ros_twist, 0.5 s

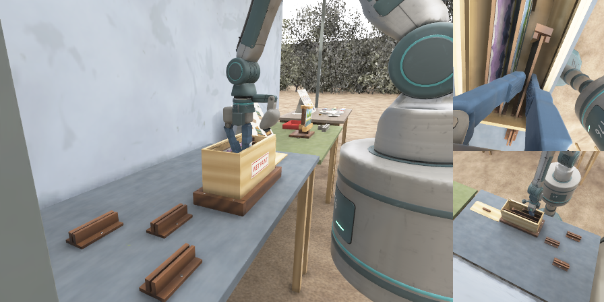R 407 -218 148, -1 0 -100, -95 31 1, 8. Base. Camera 315 571 370, 18 -95 -25, -98 -18 -1

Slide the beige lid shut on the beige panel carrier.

twist: {linear: {x: -0.014, y: -0.076, z: 0.119}, angular: {x: 0.00, y: 0.00, z: 0.00}}
gripper: {position: 0.038}
cmd_vel: {linear: {x: 0.000, y: 0.000}, angular: {z: 0.000}}
